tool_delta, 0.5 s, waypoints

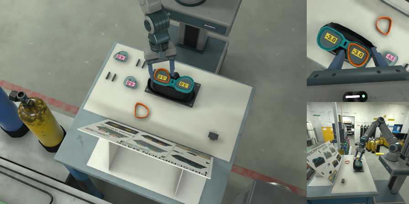R 22 1192 682, 8 92 -38, -98 0 -22, 67. Camera 1288, -1 90 43, 100 1 0

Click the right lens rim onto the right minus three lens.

R542543503482495548516
